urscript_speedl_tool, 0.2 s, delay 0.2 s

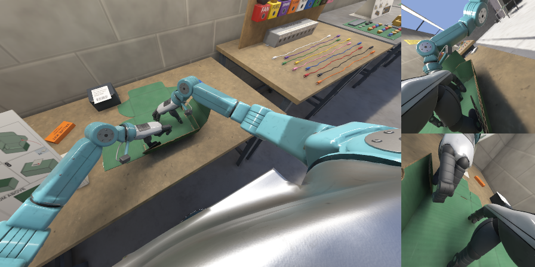R -155 507 413, -3 100 1, -100 -3 0, 96, tips 15 -12 123, 21 104 125, 4 106 125. L -161 483 297, 19 97 15, -75 24 -61, 29, tips 16 -16 107, 16 -77 107, 6 -44 74. Base. Head -28 56. Camera 522, 0 83 56, 100 0 0

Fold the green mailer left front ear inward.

speedl(in_tool([0.000, 0.000, 0.000, 0.00, 0.00, 0.00]), a=5) # right
rq_move(0) # right
set_thumb([0.000, 0.000, 0.000]) # right
set_index([0.000, 0.000, 0.000]) # right
set_middle([0.000, 0.005, 0.000]) # right
speedl(in_tool([-0.114, 0.054, -0.067, 0.11, -0.05, -0.11]), a=5) # left
rq_move(175) # left
set_thumb([0.000, 0.000, 0.000]) # left
set_index([0.000, 0.000, 0.000]) # left
set_middle([0.000, 0.000, 0.000]) # left
set_base([0.000, 0.000, 0.00])
set_head([0.00, 0.00])
